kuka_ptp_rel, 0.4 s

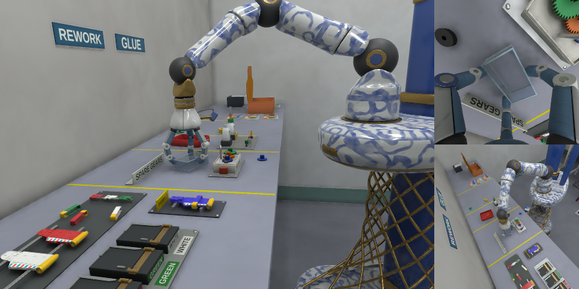R joints 42 58 42 84 -43 55 -56, 579 -145 28, 0 0 -100, 37 93 0, 71, tips 0 -43 143, 38 22 143, -38 21 144. Torso joints 526. Base. Camera 746 699 282, -28 -93 -25, -95 30 -4

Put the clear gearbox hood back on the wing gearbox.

PTP_REL {A1 -0.02, A2 0.00, A3 -0.06, A4 0.10, A5 -0.01, A6 -0.11, A7 0.05}
GRIP(51.1)
SET_thumb({thumb_x 0.0, thumb_y 6.1, thumb_z 1.8})
SET_index({index_x -10.8, index_y -6.7, index_z -0.4})
SET_middle({middle_x 9.2, middle_y -3.6, middle_z 1.4})
